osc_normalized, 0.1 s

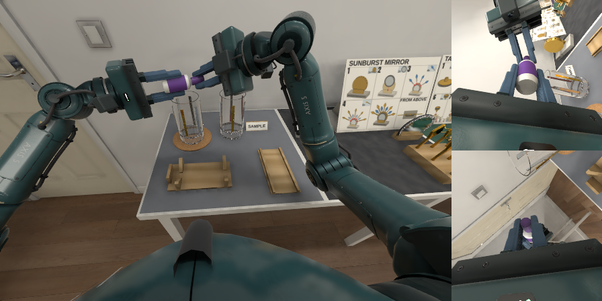R 499 -5 314, 49 74 -46, -54 -15 -83, 16. L 488 47 313, 28 -96 0, -2 -1 -100, 31. Base. Head -8 45. Camera 110 -11 464, 70 -10 -71, -14 -99 0

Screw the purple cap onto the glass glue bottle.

[0.000, 0.000, 0.000, 0.000, 0.000, 0.000, 1.00, 0.000, 0.003, 0.001, -0.001, 0.003, 0.002, 0.10, 0.000, 0.000, 0.000, 0.000, 0.000]
